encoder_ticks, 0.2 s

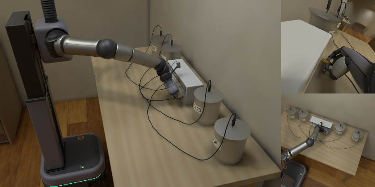R joints 102 41 44 67 65 63 -34, 627 -396 34, 45 -6 -89, -12 -99 1, 0, tips 12 30 90, 15 47 92, 5 38 53, -9 36 47. Torso joints 768. Base. Camera 186 -1408 795, 19 81 -56, 97 -24 -2
3210,2519,2550,2809,2786,2769,1662,0,12,30,90,15,47,92,5,38,53,-9,36,47,768,0,0,2048

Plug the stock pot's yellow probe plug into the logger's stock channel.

3184,2482,2564,2743,2814,2772,1645,0,19,54,72,21,24,72,5,38,53,-9,36,47,768,0,0,2048
